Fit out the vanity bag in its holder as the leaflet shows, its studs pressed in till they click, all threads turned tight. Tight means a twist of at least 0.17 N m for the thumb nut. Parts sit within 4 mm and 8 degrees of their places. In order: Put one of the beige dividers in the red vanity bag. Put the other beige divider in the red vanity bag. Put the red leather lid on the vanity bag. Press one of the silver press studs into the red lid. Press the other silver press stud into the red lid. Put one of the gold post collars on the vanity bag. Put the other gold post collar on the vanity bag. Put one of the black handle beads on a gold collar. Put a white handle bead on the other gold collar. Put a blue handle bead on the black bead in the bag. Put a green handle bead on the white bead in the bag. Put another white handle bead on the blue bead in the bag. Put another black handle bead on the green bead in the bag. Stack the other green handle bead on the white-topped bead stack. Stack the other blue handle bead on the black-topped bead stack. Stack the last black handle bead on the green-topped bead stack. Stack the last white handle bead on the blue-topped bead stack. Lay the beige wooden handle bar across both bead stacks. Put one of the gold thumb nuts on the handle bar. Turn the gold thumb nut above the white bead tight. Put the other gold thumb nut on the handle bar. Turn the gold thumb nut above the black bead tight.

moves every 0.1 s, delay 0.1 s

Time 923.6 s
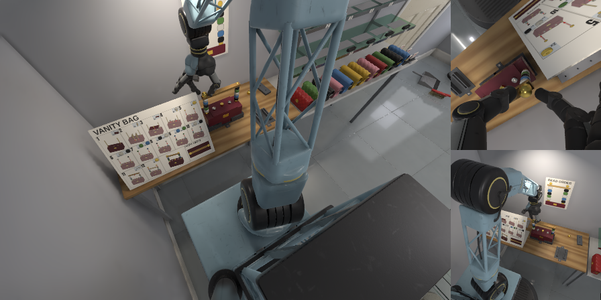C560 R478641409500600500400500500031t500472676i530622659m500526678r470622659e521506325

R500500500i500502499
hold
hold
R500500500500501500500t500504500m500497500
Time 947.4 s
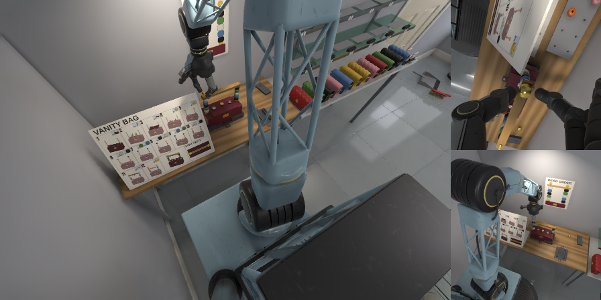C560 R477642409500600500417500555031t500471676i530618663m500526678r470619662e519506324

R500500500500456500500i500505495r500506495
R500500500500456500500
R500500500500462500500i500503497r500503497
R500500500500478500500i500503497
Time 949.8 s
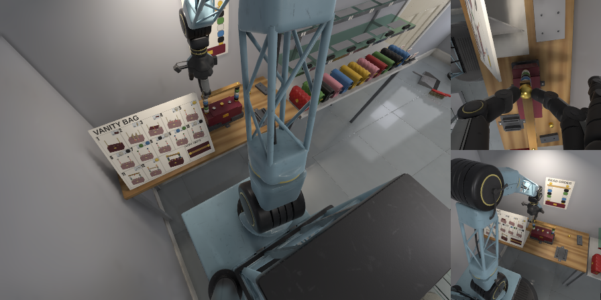C560 R478642409499600500475500597016t500479675i530609669m500519677r470609670e516506323

R501500500500536500500i500496503
R500500500500519500500r500498501
R500500500500506500500i500498501r500496502
Ri500501499r500496502
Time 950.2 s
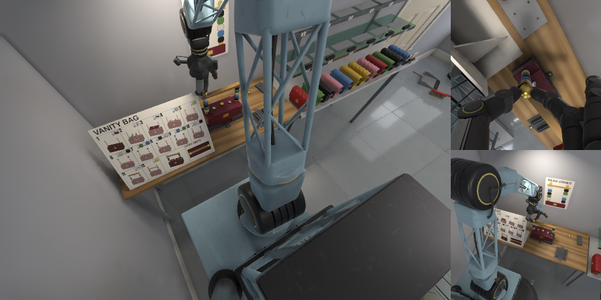C560 R478642409499600500517500599016t500479675i530605672m500519677r470606671e514506323

Rr500496502
R500500500500498500500t500511496i500502499m500483493r500499501
R500499500500495500500t500501500i500499501m500498500r500502499
R500499500500490500500t500499500m500501500
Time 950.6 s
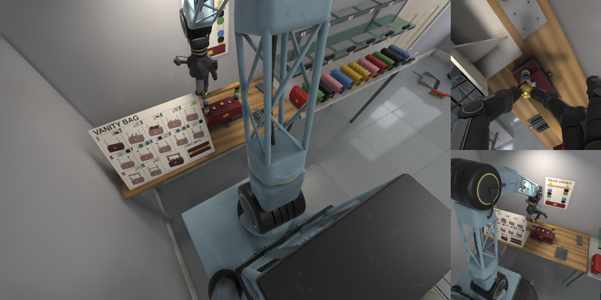C560 R478642409499600500514500599018t500479675i530607671m500519678r470604673e514506322

R500499500500484500500r500502499
R500499500500475500500t500499499m500500499
R500499500500465500500m500500499
R500500500500459500500t500496500m500504500
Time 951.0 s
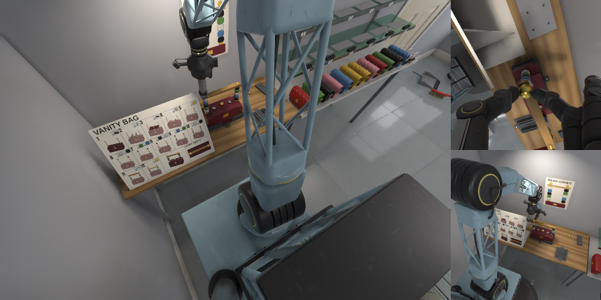C560 R478642409499600500478500598021t500477675i530605672m500521677r470606671e516506323

R500500500500456500500t500496500
R500500500500456500500t500497500i500501499r500501499
R500500500500456500500t500498500i500507495r500510493
R499500500500456500500i500515489m500502500r500514490
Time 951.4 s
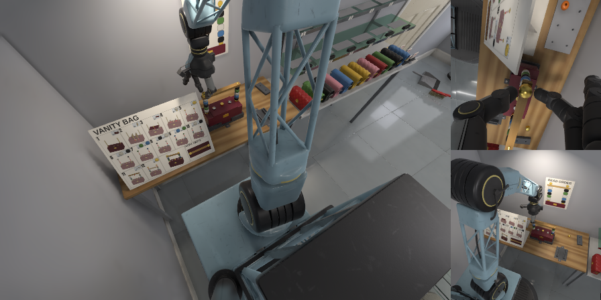C560 R478642409499600500424500565028t500473675i530606672m500524678r470608670e518506324

R500500500500456500500t500499500i500515489
R500500499500457500500i500511491r500510492
R500500499500457500500i500507494r500506494
R500500500500465500500i500505495
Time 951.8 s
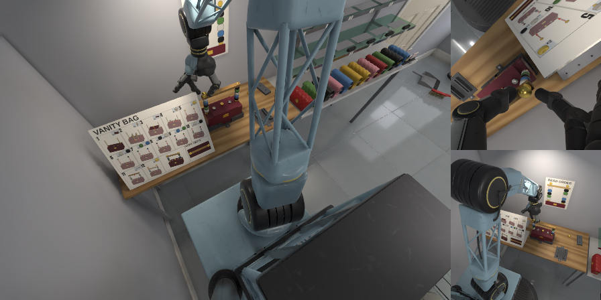C560 R478642409500600500400500507030t500473675i530621660m500526678r470622660e520506325

R500500500500481500500r500503497
R500500500i500502498r500505496
Rr500505496
Rr500505496
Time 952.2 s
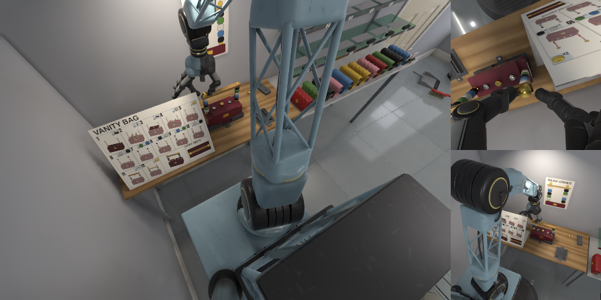C560 R478642409500600500401500490030t500472675i530624657m500526678r470623658e521506325

Rt500502501m500498501r500501499
R500500500500501500500t500504501m500496501
R500500500500503500500m500496500
R501501501500504500500t500505500m500494500
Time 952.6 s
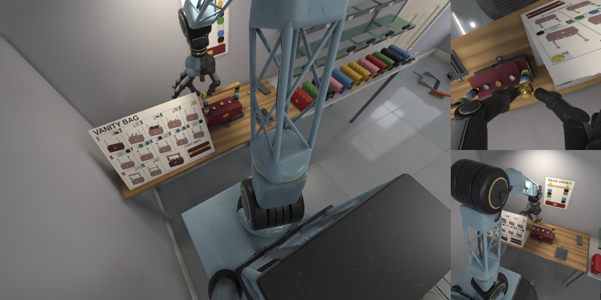C560 R478642409500600500400500491026t500474676i530625657m500524678r470624657e521506325

R501501501500506500500t500506500m500494500
R500501500500509500500t500501500m500495500
R499500500500515500500t500504498m500493497
R499500500500524500500t500515494i500495504m500478490r500496503
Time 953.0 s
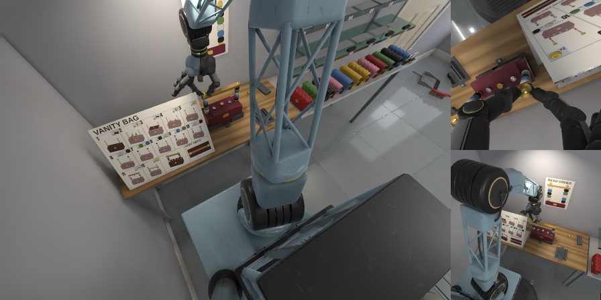C560 R478642409500600500400500506020t500477676i530624657m500520679r470624657e520506325

R500500500500533500500t500525488i500493506m500465481r500493506
R500500500500539500500t500529486i500492506m500461478r500493506
R500500500500543500500i500492506r500492506
R500500500500544500500i500492506r500492506
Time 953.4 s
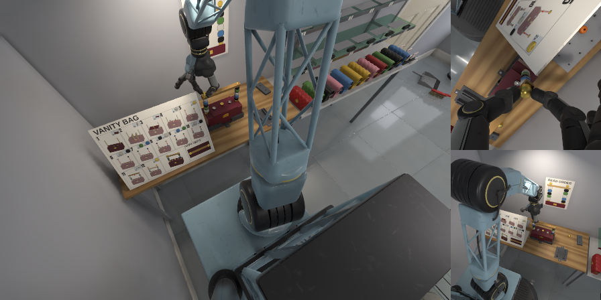C560 R478642409500600500418500557016t500479675i530616663m500518677r470617664e518506324

R500500500500545500500t500527487i500492505r500492506
R500500501500545500500i500492505r500492505
R500500501500542500500i500492505r500492505
R500500500500533500500i500492504r500494504
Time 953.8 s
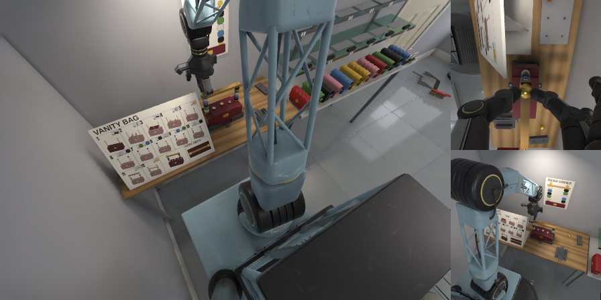C560 R478642410499600500468500595016t500479675i530607669m500518677r470607671e515506323

R501500500500524500500i500493504r500493504
R500499500500520500500i500493504r500495503
R500499500500519500500r500498501
R500500500500518500500i500494503r500498501
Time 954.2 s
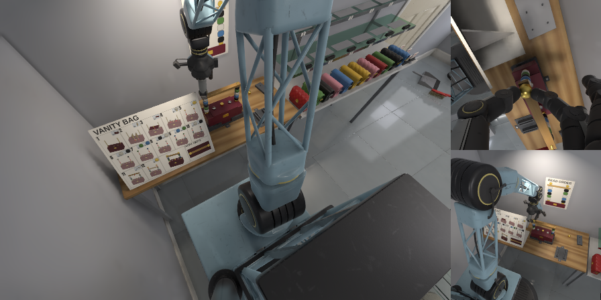C560 R478642410499600500501500600016t500479675i530599674m500518677r470601674e514506323

R500500500499517500500
R500500500499510500500
hold
R500499500500500500500
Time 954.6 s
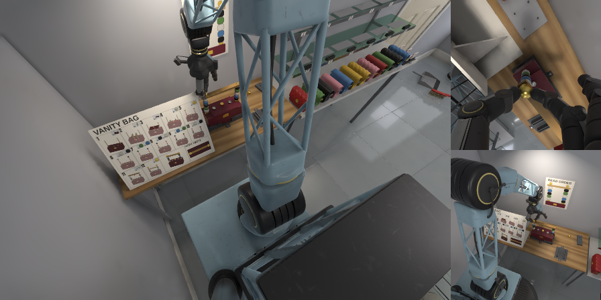C560 R478642410499600500516500599016t500479675i530595676m500518677r470600675e514506323

hold
Rt500520492m500472487r500499500
R500499500500497500500t500506498m500491497
R500499500500493500500t500499500m500500501r500501500
R500499500500485500500m500501500r500501500
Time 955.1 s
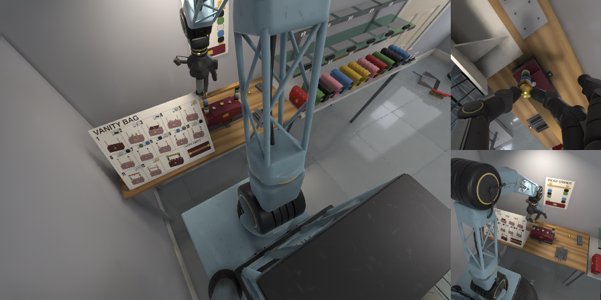C560 R478642410499600500512500599018t500478676i530595676m500519678r470599675e514506323

R500499500500477500500t500499499
R500499500500468500500m500500499
R500499500500460500500t500497499m500502499e509500504
R500500500500457500500t500496500m500504499
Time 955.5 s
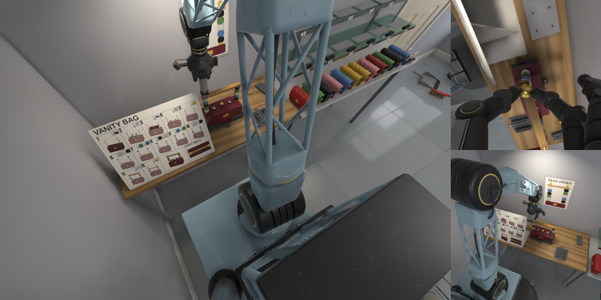C560 R478642410500600500468500595021t500476675i530595676m500521677r470600675e516506323

R501500500500456500500
R500500500500456500500i500513493m500503501r500511493
R500500500500457500500t500498501i500520489m500502501r500518488
R500500500500457500500m500502501r500518487
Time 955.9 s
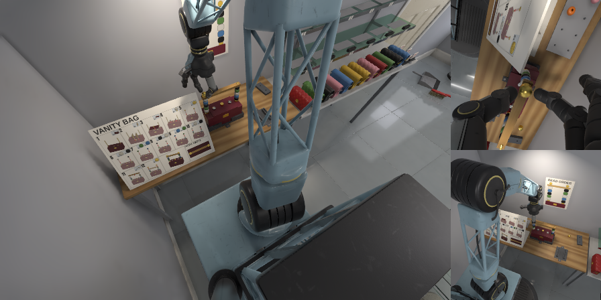C560 R478642410500600500422500563028t500473675i530601673m500524677r470605672e518506324

R500500500500456500500i500514490r500514490
R500500499500456500500i500512491r500509493
R500500499500460500500r500506495
R500500500500476500500i500506495
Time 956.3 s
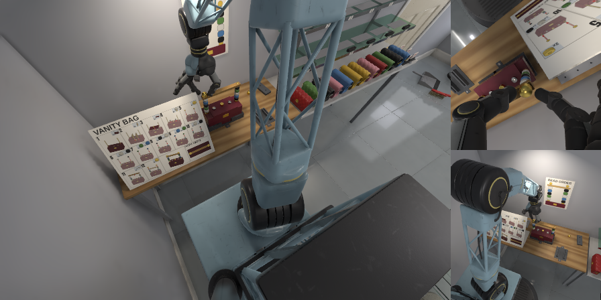C560 R478642409500600500400500498030t500472676i530623659m500526678r470624658e521506325

Ri500502498r500501499
Rr500503497
hold
Rt500502500m500499500r500503497
R500501500500501500500t500505500m500496500
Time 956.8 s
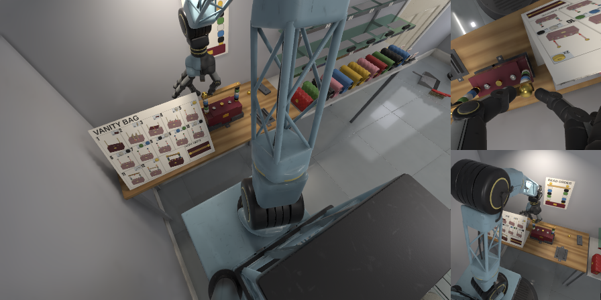C560 R478642409500600500400500491030t500472676i530624657m500526678r470622659e521506326

R500501500500502500500
R499501499500503500500t500505500m500496500r500503497
R499501499500505500500t500505500m500496500
R500501500500508500500t500500501m500496500
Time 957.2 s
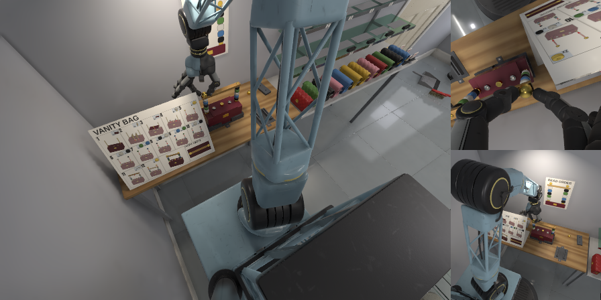C560 R478642409500600500400500495021t500477676i530624657m500521678r470621660e521506326

R500501500500513500500t500499500m500496500
R500500500500521500500t500507498i500499501m500491497r500503497
R500500500500528500500t500518493i500494505m500477490r500499500
R500500500500531500500t500528487i500493506m500464480r500496503
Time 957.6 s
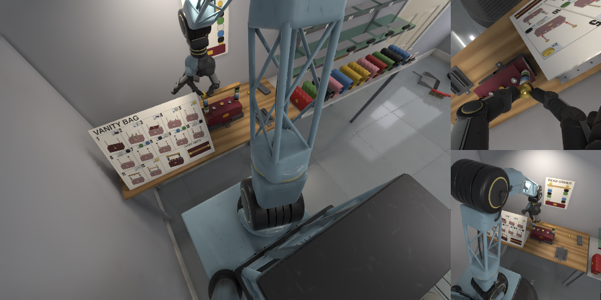C560 R478642409500600500402500518019t500477676i530624657m500519678r470620661e520506325

R500500500500530500500t500529486i500492506m500461478r500494505
R500500500500528500500i500492506r500495504
R500500501500528500500i500492506r500496503
R500500501500528500500i500492505
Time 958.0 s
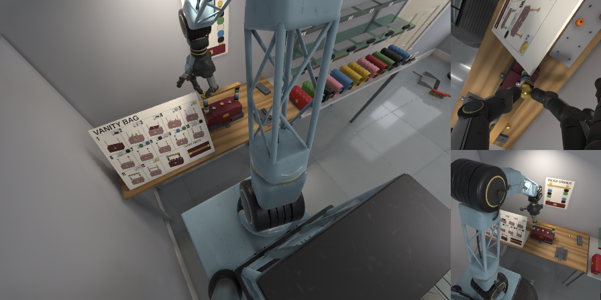C560 R478642409500600500422500562016t500479675i530613666m500518677r470612668e518506325

R500500500500528500500i500492505m500461479r500497502
R500500500500528500500i500492505
R500500500500528500500i500492505r500498501
R500500500500528500500i500492505
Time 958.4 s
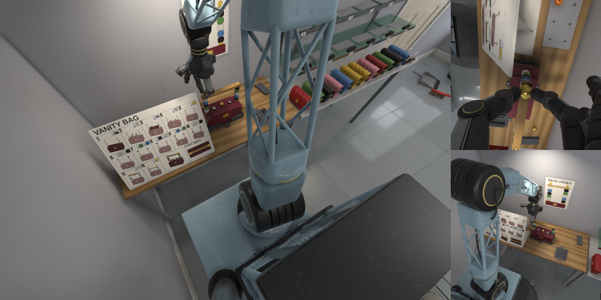C560 R478643409499600500453500588016t500479675i530604672m500518677r470608670e516506324

R500500500500528500500i500493504r500498501
R500500500500528500500r500496502
R500500500500528500500
R501500500500528500500r500496502
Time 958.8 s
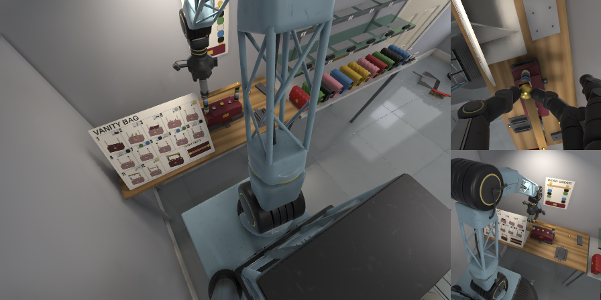C560 R478643410499600500492500600016t500479675i530598676m500518677r470604672e515506323

R500500500500525500500i500499500r500495502
R500500500500516500500
Ri500499500r500495502
Ri500498501r500495502
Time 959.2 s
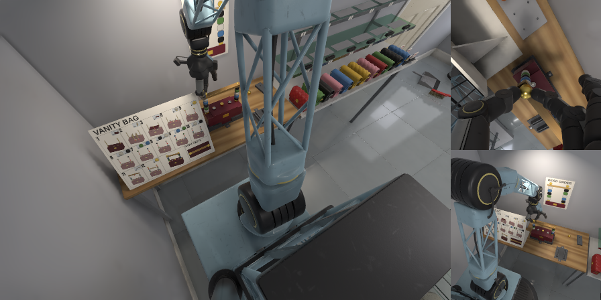C560 R478643410499600500517500599016t500479675i530596676m500518677r470599674e514506323

hold
R501500500499499500500t500520492i500499500m500471487r500498501
R501499500499497500500t500506498i500501500m500491497r500502499
R500499500500493500500t500499500m500500501
R500499500500486500500m500501500
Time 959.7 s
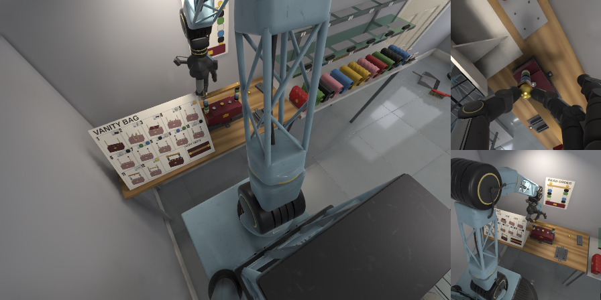C560 R478642410499600500514500599017t500479676i530595676m500519677r470596676e514506323

R500499500500477500500
R500500500500468500500t500499499m500500499
R500500500500461500500t500497499m500502499
R499500500500457500500t500495500i500510494m500505500r500511495
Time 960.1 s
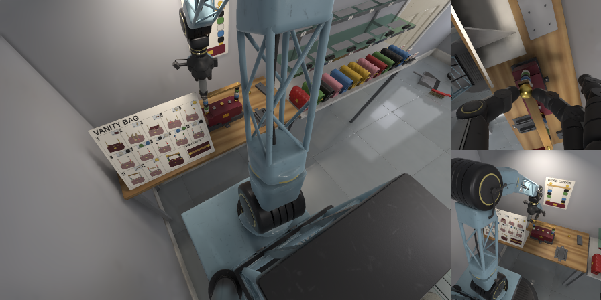C560 R478642410499600500483500599021t500477676i530596676m500521678r470597675e515506323

R499500500500456500500i500519488m500506500r500519489
R500500500500457500500i500520487m500504501r500519488
R501500500500457500500i500516489r500513490
R500500500500459500500i500512491r500510492
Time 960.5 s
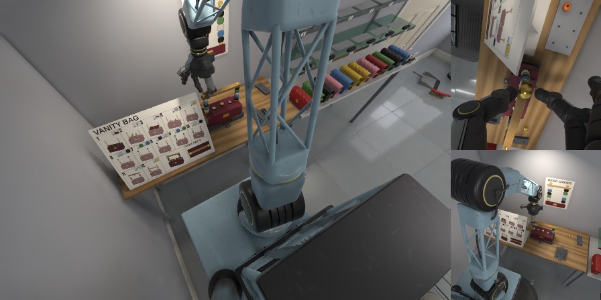C560 R478642410500600500428500569030t500473675i530612667m500526678r470613666e517506324

R500502499500472500500i500508494r500507494
R500505500i500505496r500505496
hold
hold
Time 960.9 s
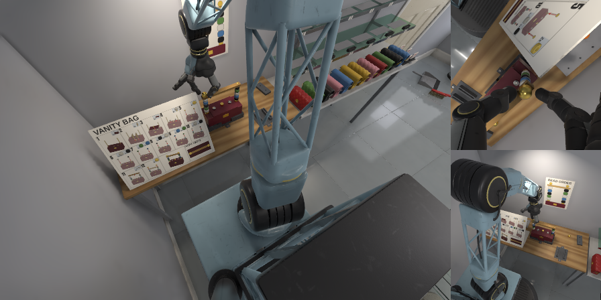C560 R478643409500600500406500535031t500472676i530624658m500526678r470623658e519506325

hold
Rt500501500m500498500
R500500499500501500500t500504500m500495500
R500500499500502500500m500495500
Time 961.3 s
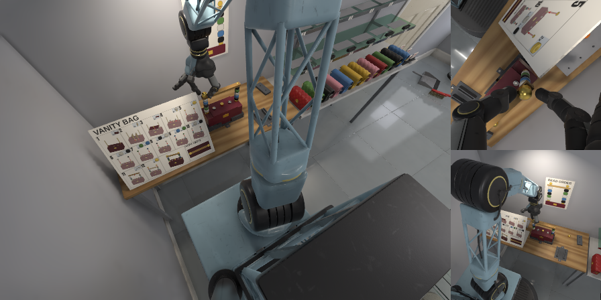C560 R478643409500600500407500536030t500473676i530625657m500526678r470625657e519506325

R501500499500504500500t500504500m500495500
R501500500500506500500t500504500m500495500
R500500500500509500500t500499500m500498500
R500500500500513500500t500511496i500498501m500480492r500497503
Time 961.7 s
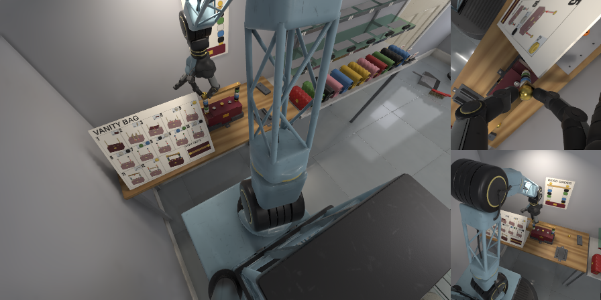C560 R478643409500600500409500541022t500476676i530624657m500522679r470625657e519506325

R500500500500515500500t500524489i500495504m500463480r500494505
R500500500500517500500t500534483i500492506m500451469r500493506
R501499500500517500500t500531485i500492506m500455472r500492506
R500499500500517500500t500527487i500492506m500458476r500492506
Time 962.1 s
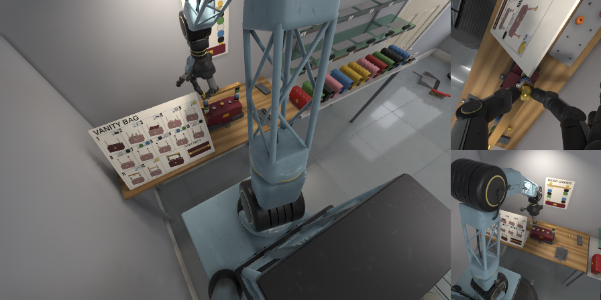C560 R478644409500600500421500562017t500478675i530618662m500519677r470619662e517506325

R500499500500517500500t500521491i500492505m500465482r500492506
R500499500500518500500t500516494i500492505m500473488r500492505
R500499500500518500500t500514495i500492505m500476490r500492505
R501499500500517500500i500492505r500492505
